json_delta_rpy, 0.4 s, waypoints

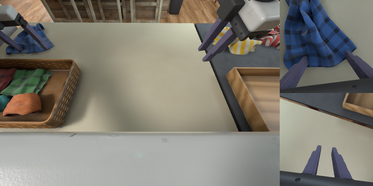R 426 -209 906, 21 0 -98, -96 -17 -21, 30. L 592 515 796, 12 1 -99, 12 -99 1, 108. Base. Head 0 60. Camera 137 0 1147, 50 0 -87, 0 -100 0

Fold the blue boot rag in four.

{"right": {"position": {"x": 0.1, "y": 0.2, "z": 0.2}}, "left": {"position": {"x": -4.7, "y": 9.9, "z": 19.2}, "rotation": {"roll": -0.6, "pitch": 0.0, "yaw": 0.0}, "grip": 0.55}, "base": {"forward": -0.1, "left": 0.0, "turn_left": 0.0}}
